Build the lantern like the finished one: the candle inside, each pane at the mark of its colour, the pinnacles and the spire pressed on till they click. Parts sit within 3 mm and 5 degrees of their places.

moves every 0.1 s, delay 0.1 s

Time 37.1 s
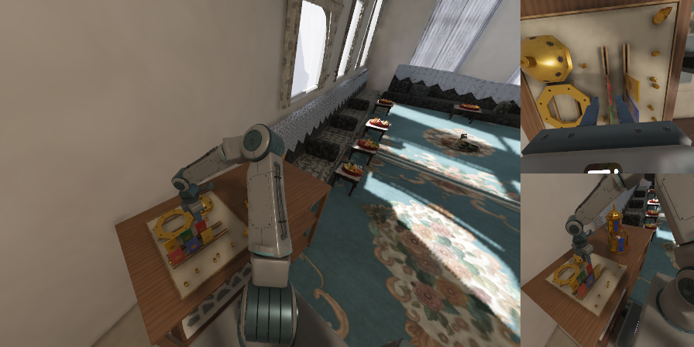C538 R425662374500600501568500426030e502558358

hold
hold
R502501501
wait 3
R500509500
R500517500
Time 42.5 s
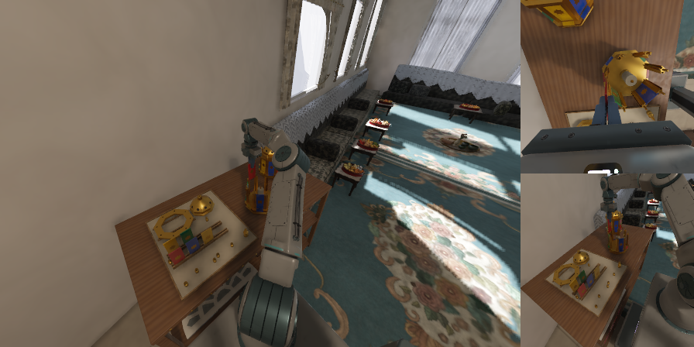C538 R483640444500600500568500427003e525578368

hold
R500501502
hold
R501503502
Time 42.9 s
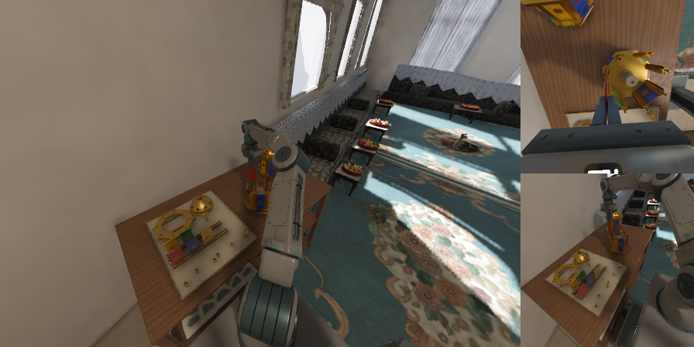C538 R484641444500600500568500427003e525578368

R500512502
R500524502
R500536502
R501542502
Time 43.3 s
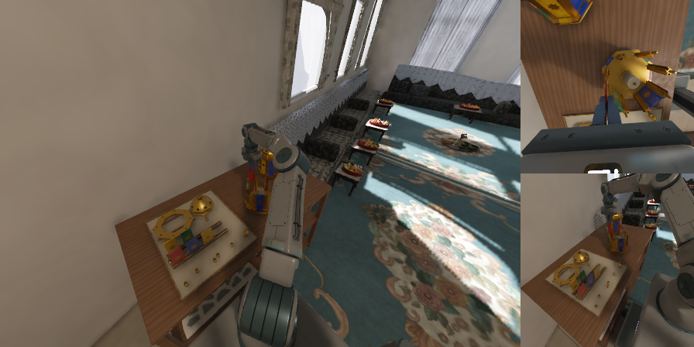C538 R483647444500600499568500427003e525580369

R500543502
R500540502
R500531502
R501520502
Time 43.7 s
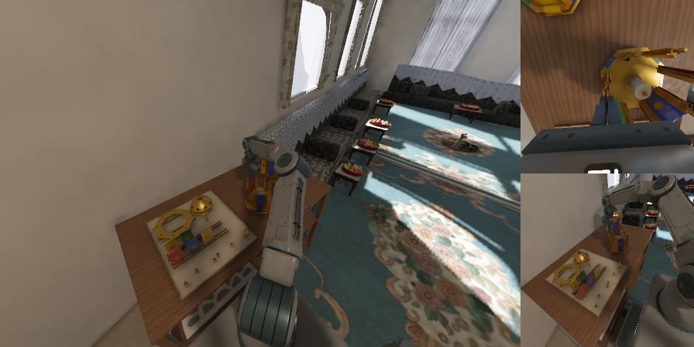C538 R484665444500600499568500427003e527588371

R500510502
hold
R500502502
hold
R500502502500499501527
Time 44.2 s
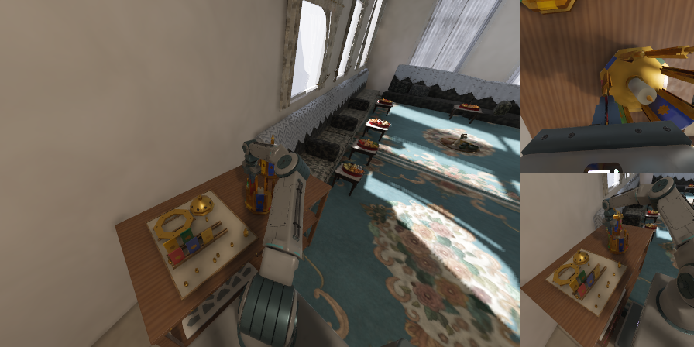C538 R483667444500600500568500427003e527589372

hold
hold
hold
hold
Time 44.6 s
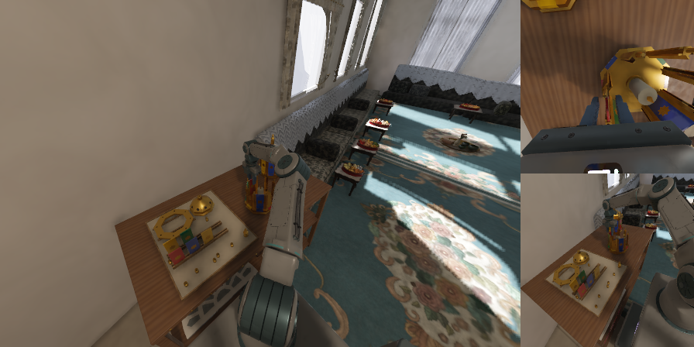C538 R483667444499600500569500427030e527589372

hold
R501498502
R501488502
R500474502
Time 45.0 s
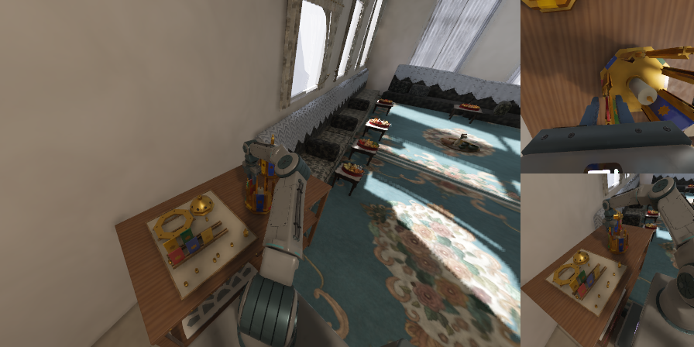C538 R484666444499600500569500427030e528588371

R499459500
R497450496
R491448486
R485455476
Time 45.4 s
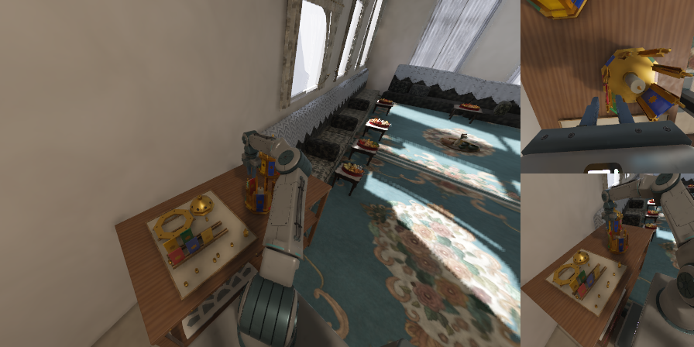C538 R483652443499600500569501427030e527582369

R478469465
R474482458499501500500
R472492453
R471497452
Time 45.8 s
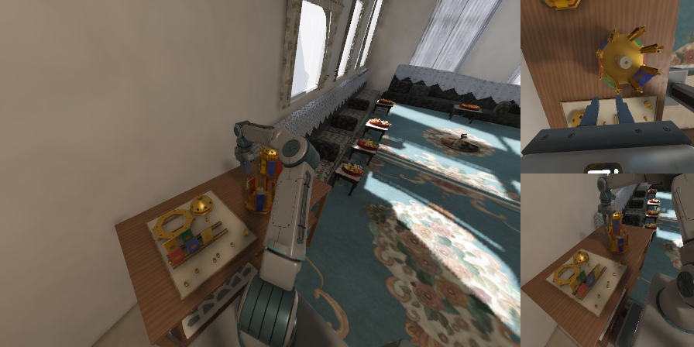C538 R473637427499600500568500427030e529565359

R470500451
R470500451
R470500451
R471501452
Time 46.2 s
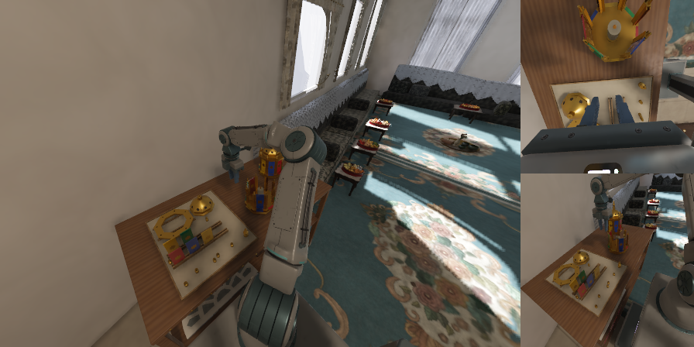C538 R462636409500600500568500427030e529557353

R470504452
R470507452500500500500
R471511452
R472516453
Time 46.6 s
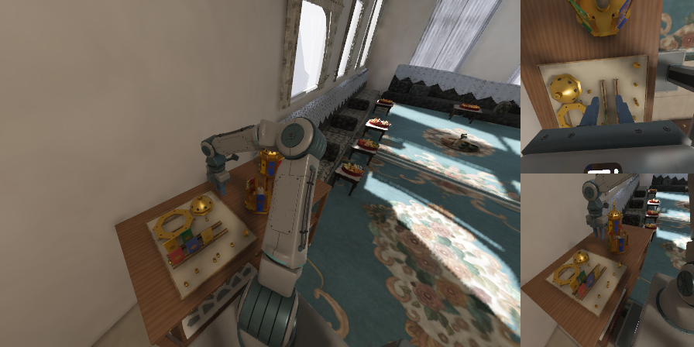C538 R449638386500600500568500427030e522548346

R474523456
R476531460
R481540469
R487545478
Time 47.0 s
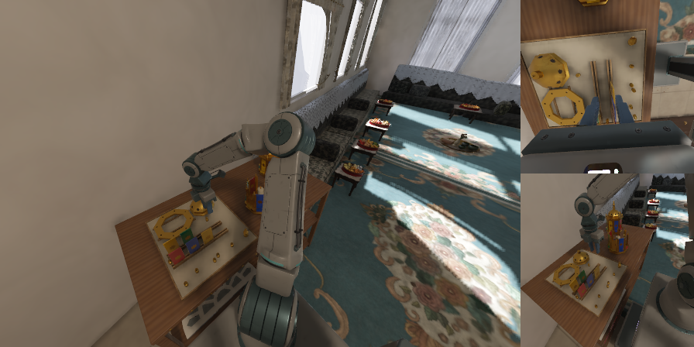C538 R439646369500600500568500427030e516546346

R493539488
R497528495
R500515500
R501506501
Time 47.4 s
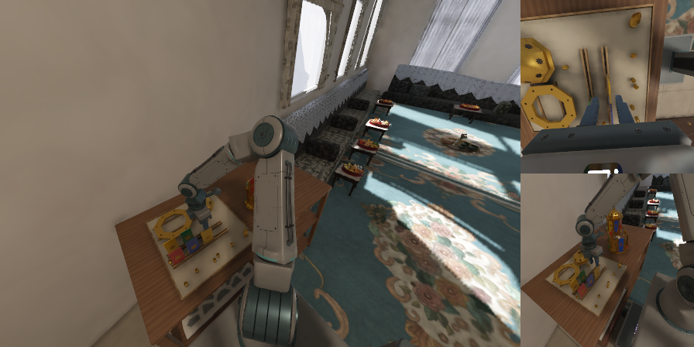C538 R435661363500600500568500427030e508550351

hold
hold
R501508501
R501517501
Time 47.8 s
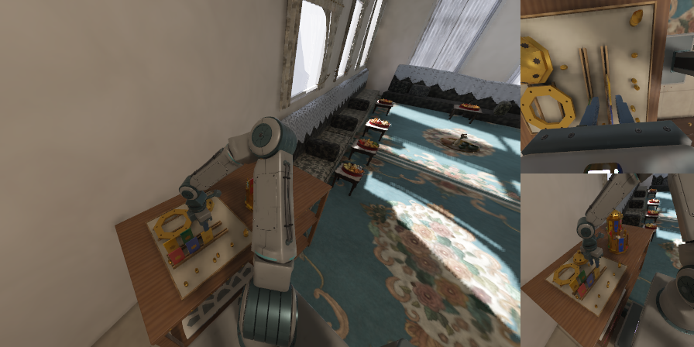C538 R435663363500600500568500427030e508551352

R501524501
R501525502
R501521501
R501515501
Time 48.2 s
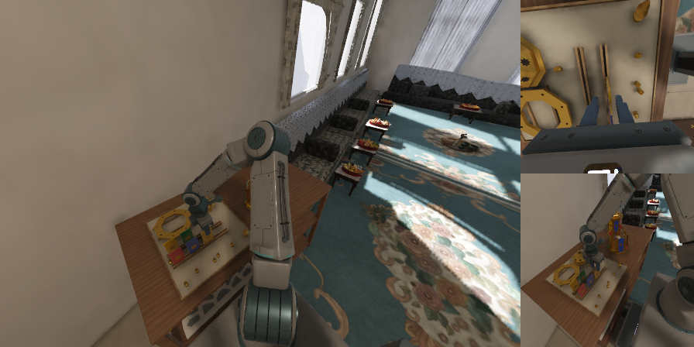C538 R435673363500600500568500427030e504556356

R501508501
hold
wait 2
R501500501500500500470
hold
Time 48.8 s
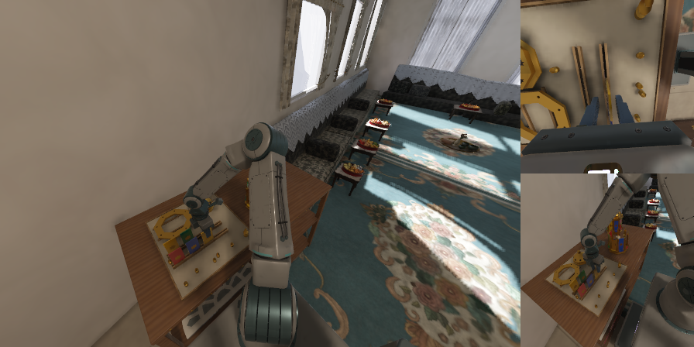C538 R436675363500600500568500427030e504557357

hold
hold
R501494501
R501482502
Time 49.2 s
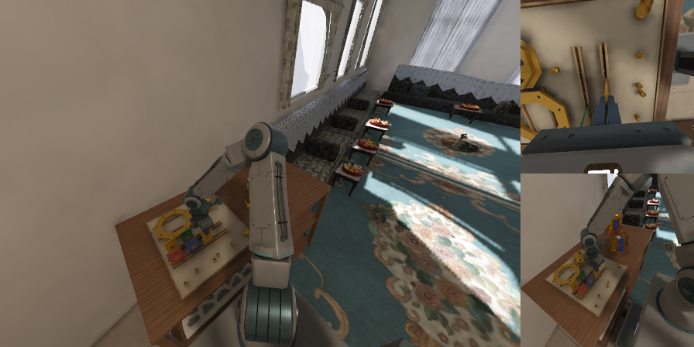C538 R436674363500600500568500427003e504556357

R503471505500497500500
R508464510500491500500
R512466514499485500500
R515472516499482500500
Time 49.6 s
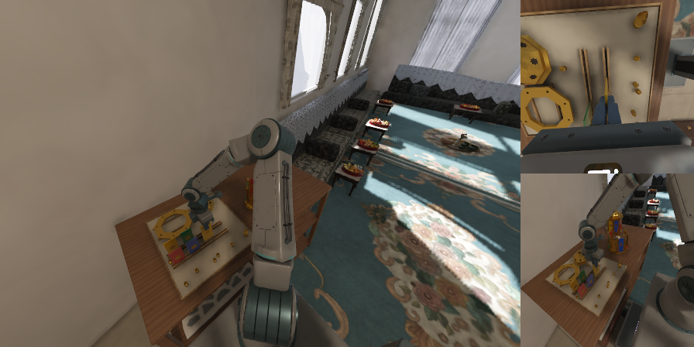C538 R437662365500600500574500432003e512551352

R516480518500481500500
R516483519500480500500
R517485520500480500500
R518486521500480500500
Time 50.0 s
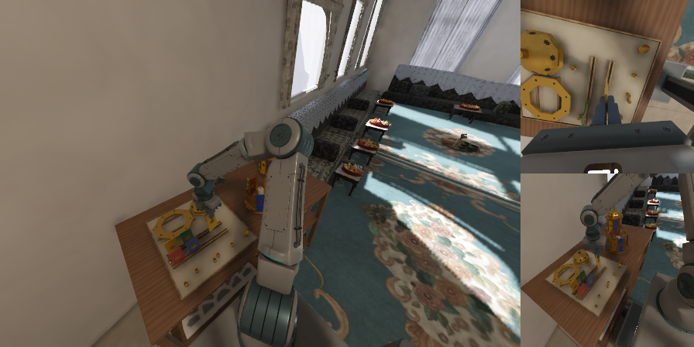C538 R443653372499600500589501455003e522552351

R518487521500480500500
R518488521499480500500
R519489522499481500500
R519490523500481500500
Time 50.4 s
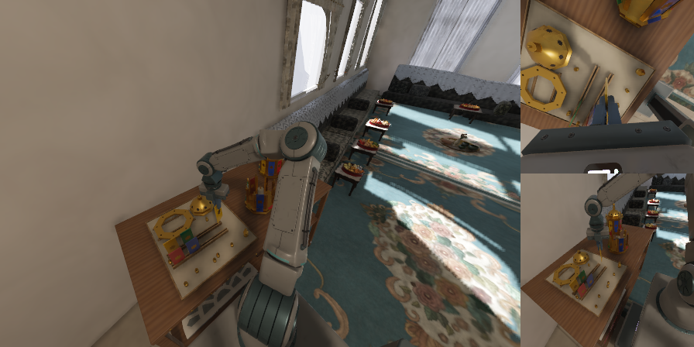C538 R451647380499600499598501482003e530555351

R519490522500480500500e507505502
R519491522500480500500e507505502
R519491523500480500500e506505502
R520492523500480500500
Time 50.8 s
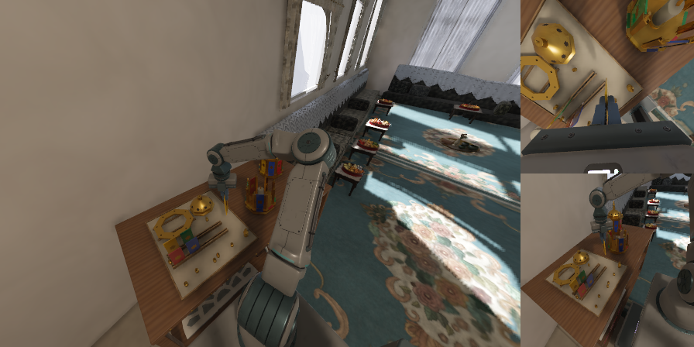C538 R458643389499600499600501510003e538560353

R519492522500480500500
R519492523500481500500
R519491523500481500500
R519491523500480500500
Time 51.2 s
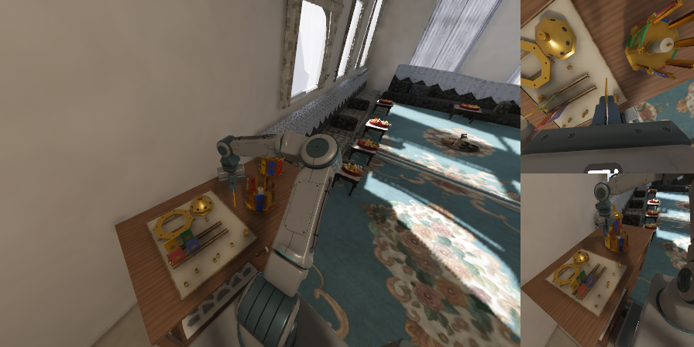C538 R466639398499600499593501537003e543565354

R520491523500480500500
R520491524500480500500
R523490527501483500500
R527490532501488500500
